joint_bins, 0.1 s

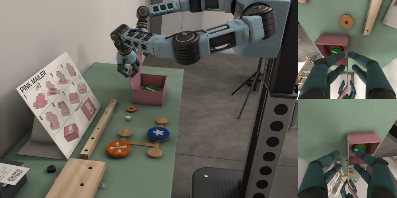R joints 82 45 -94 65 118 -73 -164, 565 -230 939, -4 47 -88, -100 3 6, 36, tips 19 -25 131, 19 27 131, -19 24 131, -19 -24 131. L joints 71 25 -73 64 96 -77 -147, 568 63 939, -6 -47 -88, 100 -2 -6, 7, tips 19 11 131, 19 -13 131, -19 -13 131, -19 20 132. Torso joints 736. Base. Camera 326 1334 1432, 11 -89 -44, -99 -13 3

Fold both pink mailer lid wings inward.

128 128 128 128 128 128 128 58 128 129 128 128 127 128 128 127 128 128 129 128 128 128 128 128 128 128 128 0 128 127 128 128 129 128 128 129 128 128 127 128 128 128 128 128
